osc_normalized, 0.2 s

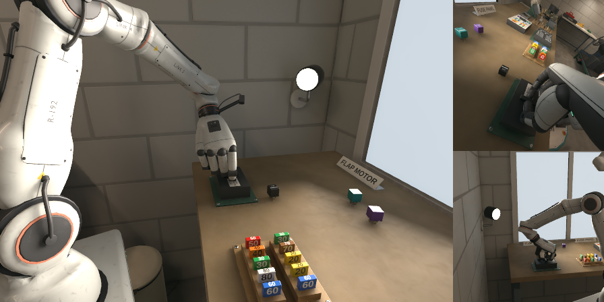R 503 134 39, 15 -4 -99, -34 -94 -1, 0, tips 25 51 153, 26 79 156, 10 63 89, -15 60 80, -31 59 72. Base. Camera 192 -420 370, 44 82 -36, 88 -48 -1

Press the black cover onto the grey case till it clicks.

[0.003, 0.000, 0.042, 0.000, 0.000, 0.000, 1.00, 0.000, 0.000, 0.000, 0.000, 0.000, 0.000, 0.000, 0.000, 0.000, 0.000, 0.000, 0.000, 0.000, 0.000, 0.000, 0.000, 0.000, 0.000]
